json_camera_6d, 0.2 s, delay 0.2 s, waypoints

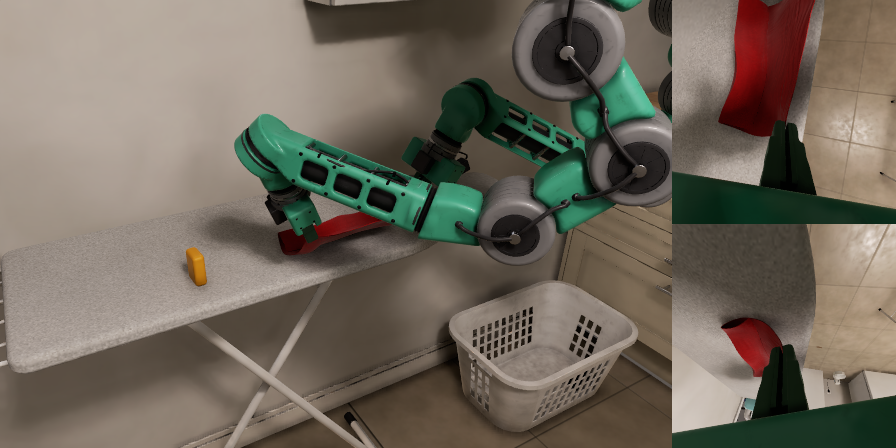R 137 -27 1141, -46 82 35, 63 58 -51, 2. L -44 28 1041, 25 60 76, 41 64 -64, 2. Base. Camera 1453, 0 -88 -47
{"right": {"position": [0.137, -0.027, 1.141], "rotation": [0.623, 0.013, 0.782, 0.634, 0.577, -0.514], "gripper": 0.002}, "left": {"position": [-0.044, 0.028, 1.041], "rotation": [0.875, -0.476, 0.087, 0.415, 0.645, -0.642], "gripper": 0.002}, "base": [0.000, 0.000, 0.000]}

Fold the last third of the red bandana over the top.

{"right": {"position": [0.126, -0.038, 1.146], "rotation": [0.714, 0.080, 0.696, 0.568, 0.516, -0.642], "gripper": 0.000}, "left": {"position": [-0.062, 0.003, 1.047], "rotation": [0.847, -0.516, 0.128, 0.437, 0.537, -0.722], "gripper": 0.000}, "base": [0.000, 0.000, 0.000]}
